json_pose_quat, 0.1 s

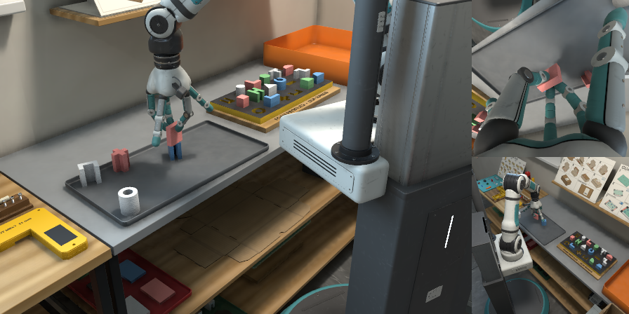R 352 398 907, 0 0 -100, 86 52 0, 14, tips 0 -16 146, 106 -34 136, 9 12 146, -9 12 147, -109 -35 133. Base. Camera -677 764 1410, 78 -41 -48, -47 -88 -2
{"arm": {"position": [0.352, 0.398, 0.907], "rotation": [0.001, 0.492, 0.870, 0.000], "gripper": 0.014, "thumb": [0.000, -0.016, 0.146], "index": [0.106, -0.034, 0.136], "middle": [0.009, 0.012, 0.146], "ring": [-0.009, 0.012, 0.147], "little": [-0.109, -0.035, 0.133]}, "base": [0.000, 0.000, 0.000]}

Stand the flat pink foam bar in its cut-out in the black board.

{"arm": {"position": [0.367, 0.370, 0.911], "gripper": 0.000, "thumb": [0.000, -0.015, 0.145], "index": [0.108, -0.035, 0.134], "middle": [0.008, 0.010, 0.146], "ring": [-0.007, 0.010, 0.146], "little": [-0.109, -0.036, 0.133]}}
